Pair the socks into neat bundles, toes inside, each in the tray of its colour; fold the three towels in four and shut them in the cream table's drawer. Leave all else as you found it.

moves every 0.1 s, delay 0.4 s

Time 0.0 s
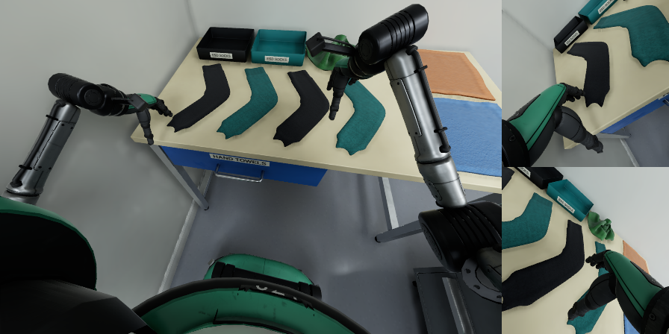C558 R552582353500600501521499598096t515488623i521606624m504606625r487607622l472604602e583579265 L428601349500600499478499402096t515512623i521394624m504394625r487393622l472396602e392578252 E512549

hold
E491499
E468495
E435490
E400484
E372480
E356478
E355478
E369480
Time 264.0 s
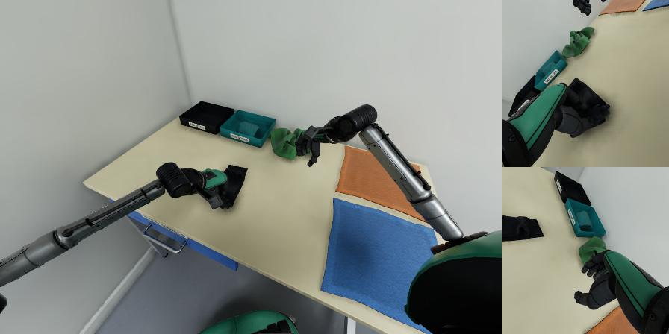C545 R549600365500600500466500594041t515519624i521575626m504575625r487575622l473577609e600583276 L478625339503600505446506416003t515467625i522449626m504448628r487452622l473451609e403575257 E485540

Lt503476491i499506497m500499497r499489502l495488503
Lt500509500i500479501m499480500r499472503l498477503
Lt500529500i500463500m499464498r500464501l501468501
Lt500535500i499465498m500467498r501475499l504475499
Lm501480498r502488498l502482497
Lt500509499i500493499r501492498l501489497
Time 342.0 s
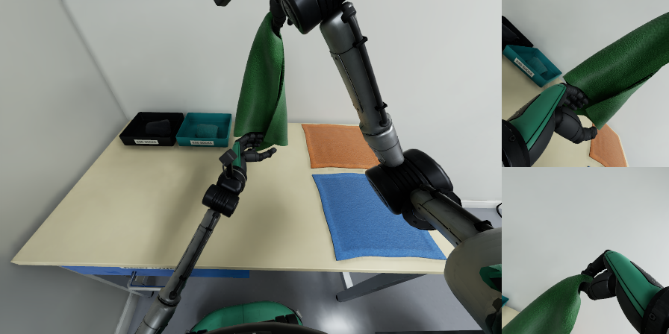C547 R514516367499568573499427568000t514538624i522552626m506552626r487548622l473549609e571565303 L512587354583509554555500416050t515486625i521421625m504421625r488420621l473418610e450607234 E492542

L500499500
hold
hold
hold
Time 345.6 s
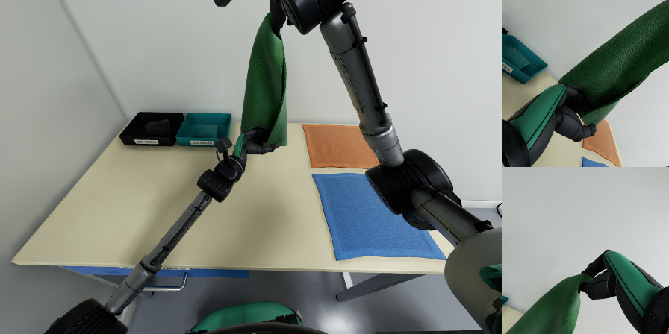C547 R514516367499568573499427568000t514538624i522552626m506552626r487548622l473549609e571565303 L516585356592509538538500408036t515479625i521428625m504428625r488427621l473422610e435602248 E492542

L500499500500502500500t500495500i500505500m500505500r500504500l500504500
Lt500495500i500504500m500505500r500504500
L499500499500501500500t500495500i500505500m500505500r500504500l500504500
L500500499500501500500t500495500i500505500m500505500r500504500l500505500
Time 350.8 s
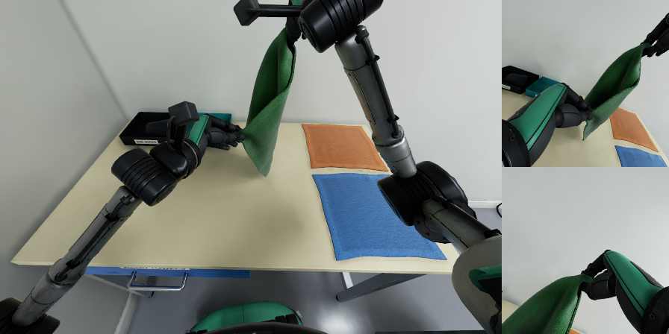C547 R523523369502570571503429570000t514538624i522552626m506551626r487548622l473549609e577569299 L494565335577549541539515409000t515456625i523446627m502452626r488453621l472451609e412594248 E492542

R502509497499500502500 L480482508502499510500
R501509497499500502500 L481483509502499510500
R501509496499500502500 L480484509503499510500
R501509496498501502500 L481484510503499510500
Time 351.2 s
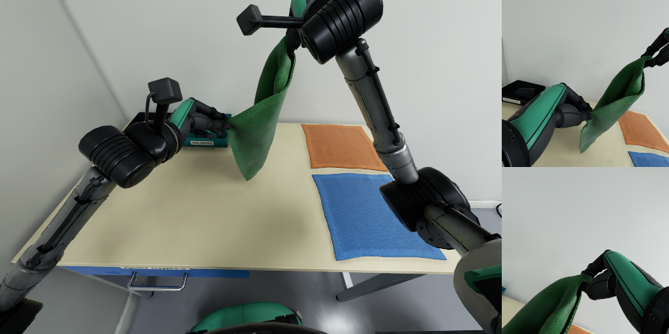C547 R524526368500571571505429571000t514538624i522552626m506551626r487548622l473549609e579571297 L486559337571556543537522410000t515455625i523446627m502452626r488453621l472451609e406588252 E492542

R502510496498502502500 L481485511504499511500
R501510495498502503500 L482485512504500511500
R501510495498502503500 L482486514504500511500
R501509495498503503500 L483486515504499510500e491484507
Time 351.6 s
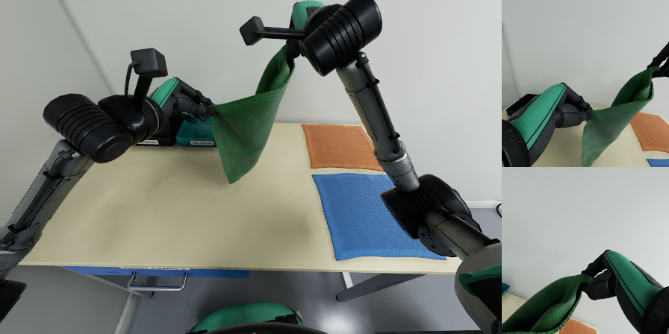C547 R524530366499572570506431572000t514538624i522552626m506551626r487548622l473549609e580573295 L478553341562564546535530411000t515455625i523446627m502452626r488453621l472451609e402582256 E492542

R501510494498503502500 L483487516505499510500
R501511494498503502500 L484488517505499511500
R501510494498502502500 L485489517504500510500
R501508495498502503500 L488490515504500509500
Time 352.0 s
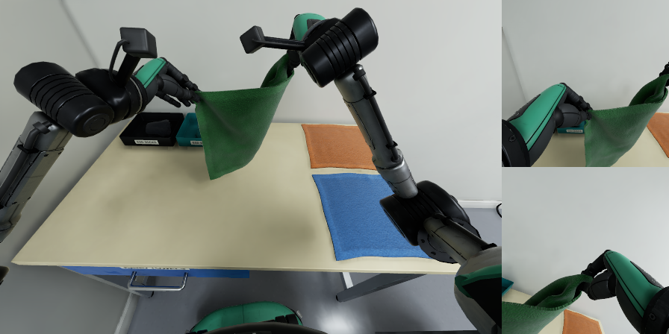C547 R525534365498574568511433573000t514538624i522552626m506551626r487548622l473549609e580576293 L470547346551570550530540413000t515455625i523446627m502452626r488453621l472451609e398575259 E492542

R501506496 L490493512503500507500
R501504497499501501500 L493495508502499505500
L496497504
hold
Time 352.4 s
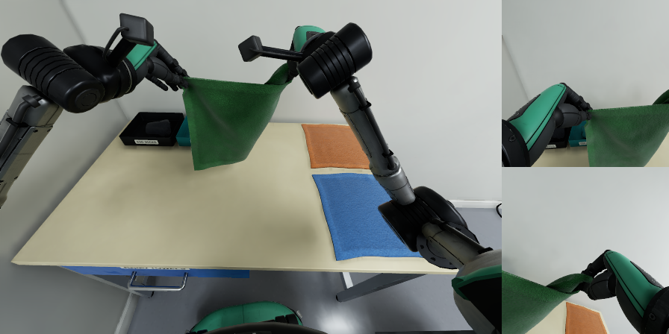C547 R525538362498575566516435575000t514538624i522552626m506551626r487548622l473549609e580578292 L463543353541573554524548416000t515455625i523446627m502452626r488453621l472451609e396570262 E492542

hold
hold
hold
hold
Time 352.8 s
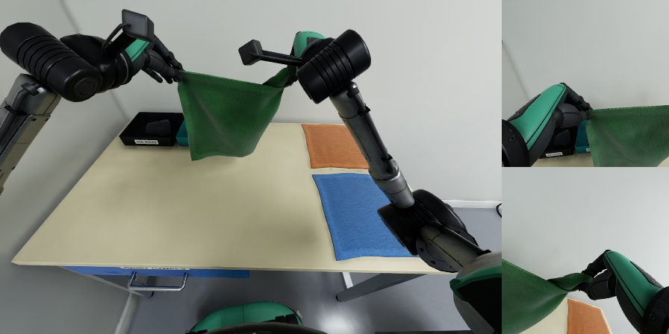C547 R525540361497576565518437575000t514538625i522552626m506551626r487548622l473549609e580579291 L461541356536574556522552417000t515455625i523446627m502452626r488453621l472451609e396567263 E492542

hold
hold
hold
hold
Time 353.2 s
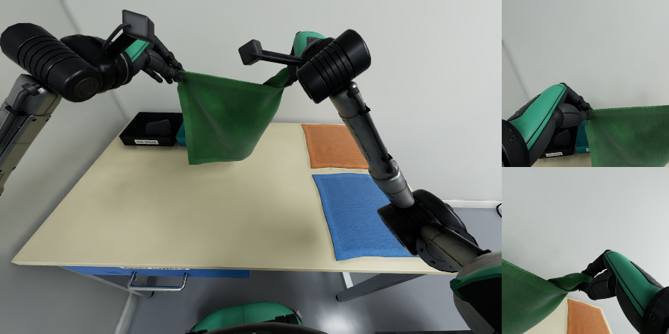C547 R525540361497576565518437575000t514538625i522552626m506551626r487548622l473549609e580579291 L461541356536574556522552417000t515455625i523446627m502452626r488453621l472451609e396568263 E492542

hold
hold
hold
hold
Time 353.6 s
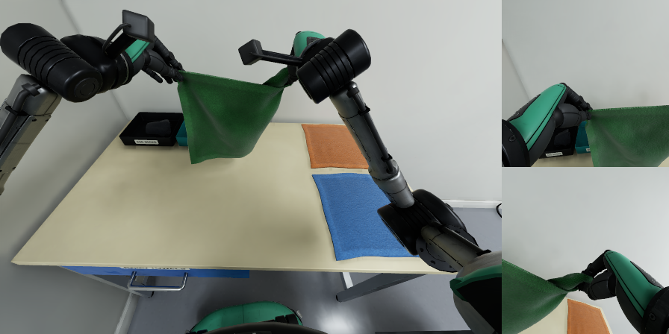C547 R525540361497576565518437575000t514538625i522552626m506551626r487548622l473549609e579579291 L461541356536574556522552417000t515455625i523446627m502452626r488453621l472451609e396568263 E492542

hold
hold
hold
hold
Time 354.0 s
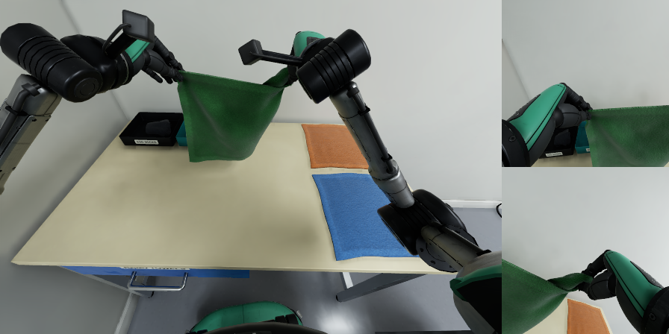C547 R525540361497576565518437575000t514538625i522552626m506551626r487548622l473549609e579579291 L461541356536574556522552417000t515455625i523446627m502452626r488453621l472451609e396568263 E492542

hold
hold
hold
hold
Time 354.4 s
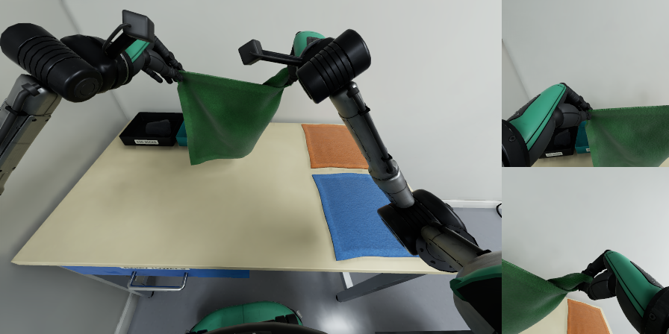C547 R525540361497576565518437575000t514538625i522552626m506551626r487548622l473549609e580579291 L461541356536574556522552417000t515455625i523446627m502452626r488453621l472451609e396568263 E492542

hold
hold
hold
hold
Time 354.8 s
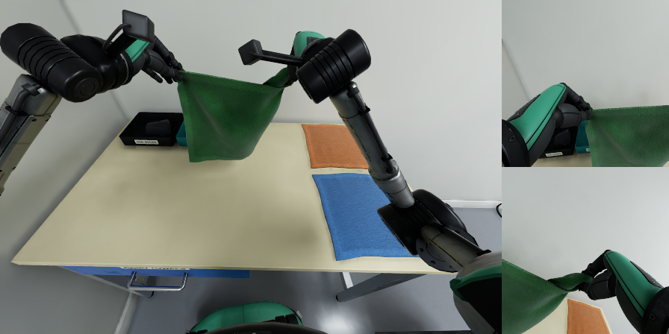C547 R525540361497576565518437575000t514538625i522552626m506551626r487548622l473549609e580579291 L461541356536574556522552417000t515455625i523446627m502452626r488453621l472451609e396568263 E492542

hold
hold
hold
hold
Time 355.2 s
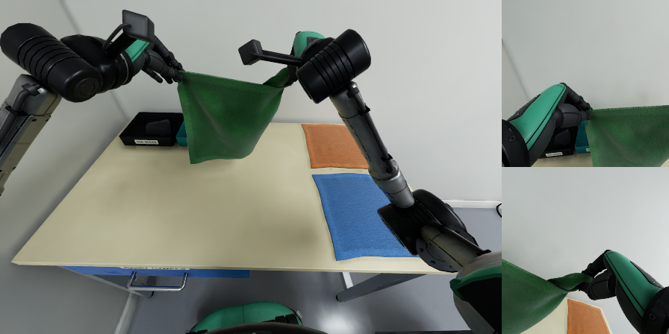C547 R525540361497576565518437575000t514538625i522552626m506551626r487548622l473549609e580579291 L461541356536574556522552417000t515455625i523446627m502452626r488453621l472451609e396568263 E492542

hold
hold
hold
hold
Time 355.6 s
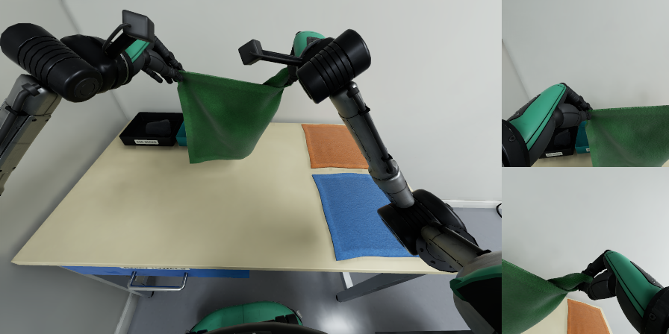C547 R525540361497576565518437575000t514538625i522552626m506551626r487548622l473549609e580579291 L461541356536574556522552417000t515455625i523446627m502452626r488453621l472451609e396568263 E492542

hold
hold
hold
R502500503 L502499504
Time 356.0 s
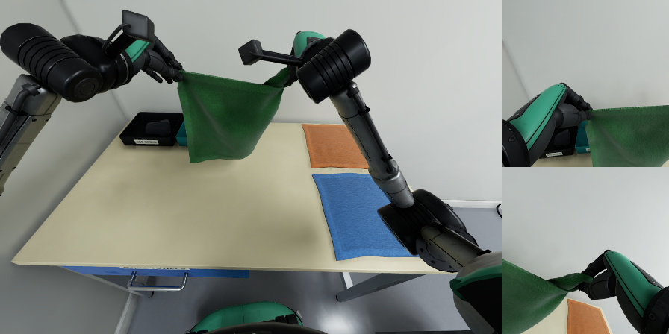C547 R525540361497576565518437575000t514538625i522552626m506551626r487548622l473549609e580579291 L461541356536574556522552417000t515455625i523446627m502452626r488453621l472451609e396568263 E492542

R505500506 L504499509501500501500
R508500511 L507500515502500501500
R510501515 L510500520502499501500
R513501519500499500500e510497498 L512500525502499501500
R514502522e512497498 L514500528502499502500
R515502523501499500500 L514501530503499502500
R515502524501499501500 L515501530503499502500
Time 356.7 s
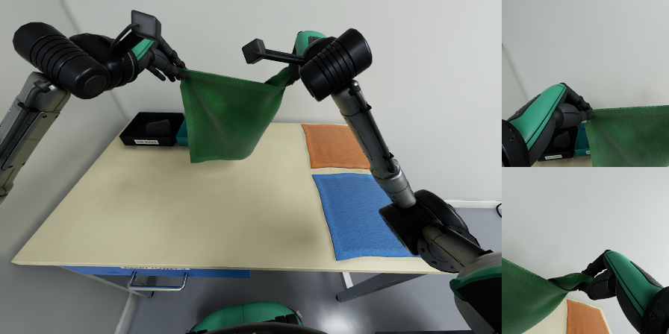C547 R527540364497576565518437575000t514538625i522552626m506551626r487548622l473549609e580579291 L462541360536574557521553418000t515455625i523446627m502452626r488453621l472451609e398568266 E492542

R515502524 L515501529503499501500
R516503524500499500500 L515501528503499501500
R516504524 L515502528503499501500
R516504526500499500500 L515502529502499501500
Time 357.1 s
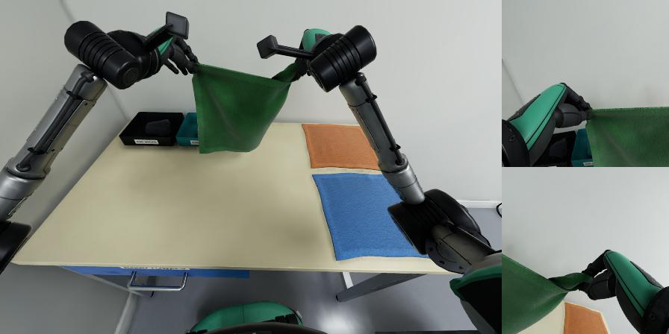C547 R532541372497576565517437575000t514538625i522552626m506551626r487548622l473549609e584578290 L467542371534573559521555420000t515455625i523446627m502452626r488453621l472451609e405567273 E492542

R517504529 L517503531e522490516
R519505531 L518504533
R520507533 L520506534501500500500
R521508535 L521509534
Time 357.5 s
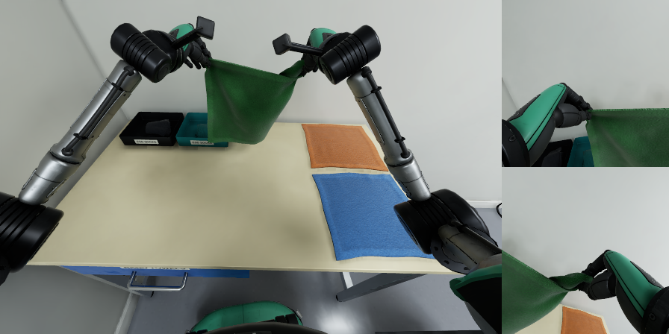C547 R538542382496576565516437576000t514538625i522552626m506551626r487548622l473549609e586577290 L473542383532572562521558422000t515454625i523446627m502452626r488453621l472451609e414566279 E492542

R520510533 L519510532
R517511529 L517512528
R512513521 L512513520
R508514513 L508515512500500500500
